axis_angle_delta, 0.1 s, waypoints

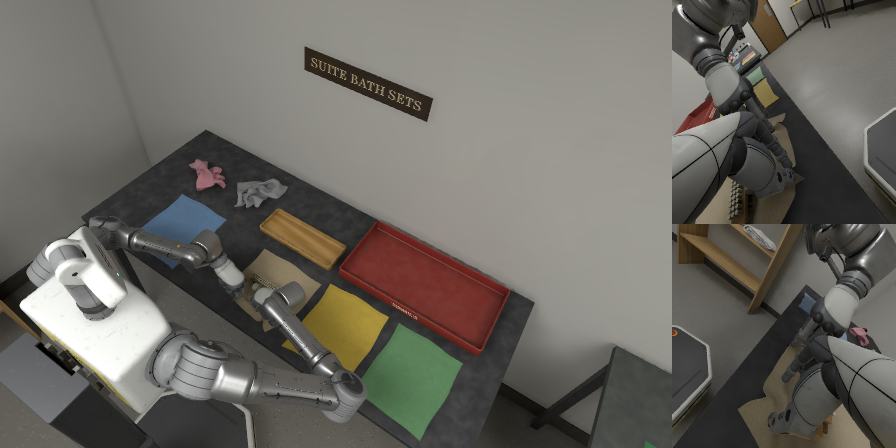R 437 -103 41, 0 0 -100, 2 100 0, 29, tips 13 20 134, 16 82 136, 7 47 80, -11 43 71. L 436 30 40, 0 -1 -100, 3 100 -1, 0, tips 17 -44 133, 20 -59 134, 7 -49 67, -11 -47 60. Base. Camera -98 -641 1433, 56 30 -77, 53 -85 6

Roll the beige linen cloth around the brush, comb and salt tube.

right position: 0.0 0.0 -1.5; rotation: 0.23 0.97 0.00 0.4; gripper: 2.9; thumb: 0.0 0.0 0.0; index: 0.0 0.0 0.0; middle: 0.0 0.0 -0.1; ring: 0.0 0.0 0.0
left position: 0.0 0.1 -0.1; rotation: 0.84 0.53 0.09 0.1; thumb: 0.2 -1.7 -0.7; index: 0.1 1.6 -0.7; middle: 0.0 0.0 0.0; ring: 0.0 0.1 0.1
base: 0.0 -0.1 0.0
